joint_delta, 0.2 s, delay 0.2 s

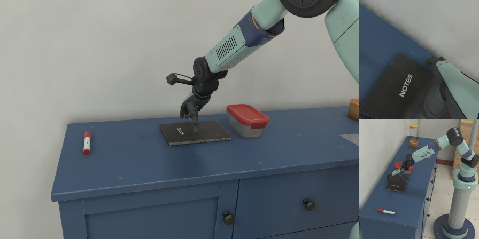R joints 38 44 -34 88 20 25 20, 304 -570 26, 6 9 -99, -4 -99 -10, 96, tips 15 -37 106, 21 130 107, 4 130 108, -13 131 105, -31 125 83. Camera 570 279 406, -25 -90 -37, -97 25 3

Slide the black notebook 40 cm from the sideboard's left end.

R504503503500502495497500t500500501i500500500m500500500r500500500l500500499
